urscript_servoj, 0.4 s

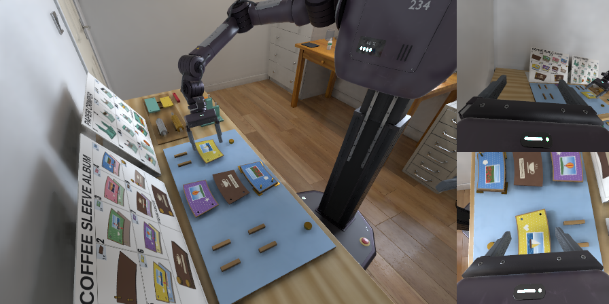R joints 51 76 -75 86 -54 22 -155, 450 -368 56, 14 50 -85, 96 -26 0, 94. L joints -29 6 51 131 -68 13 -140, 402 293 271, 86 -51 -7, -49 -86 14, 110. Torso joints 774. Base. Camera 803 205 571, -47 -60 -64, -77 64 -3
servoj([0.8957, 1.3282, -1.3033, 1.5078, -0.9509, 0.3760, -2.7139]) # right
rq_move(37) # right
servoj([-0.5090, 0.1039, 0.8870, 2.2927, -1.1818, 0.2196, -2.4423]) # left
rq_move(0) # left
set_torso([0.774])
set_base([0.000, 0.000, 0.0000])

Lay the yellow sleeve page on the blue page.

servoj([0.9234, 1.3269, -1.3417, 1.5067, -0.9375, 0.3806, -2.7078]) # right
servoj([-0.5083, 0.1045, 0.8877, 2.2937, -1.1820, 0.2194, -2.4404]) # left
set_base([0.000, 0.000, 0.0001])
